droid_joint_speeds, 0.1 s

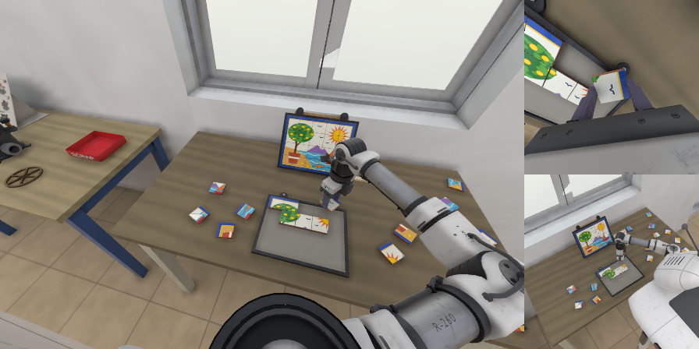R joints 64 85 -91 103 -96 90 -11, 732 -104 64, 1 -1 -100, 78 -63 1, 54. Torso joints 640. Base. Camera 248 21 634, 68 18 -71, 26 -97 0

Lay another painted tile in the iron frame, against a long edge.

[-0.16, 0.01, -0.10, 0.23, -0.03, -0.08, -0.82, 0.59, 0.000, 0.000, 0.000, 0.00]
